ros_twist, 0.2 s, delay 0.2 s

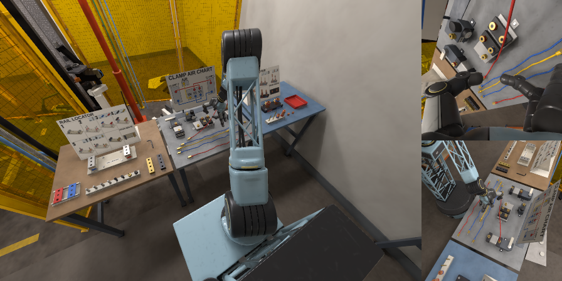R 774 -259 175, 33 29 -90, -68 -58 -44, 32, tips 0 -29 158, 30 125 157, 0 27 160, -30 125 157. Camera 7 166 927, 56 -31 -77, -49 -87 0

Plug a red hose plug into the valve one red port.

twist: {linear: {x: 0.021, y: 0.164, z: -0.050}, angular: {x: -0.11, y: 0.52, z: -0.47}}
gripper: {position: 0.033}
thumb: {thumb_x: 0.000, thumb_y: 0.000, thumb_z: 0.000}
index: {index_x: 0.000, index_y: 0.000, index_z: 0.000}
middle: {middle_x: 0.000, middle_y: 0.000, middle_z: 0.000}
ring: {ring_x: 0.000, ring_y: 0.000, ring_z: 0.000}
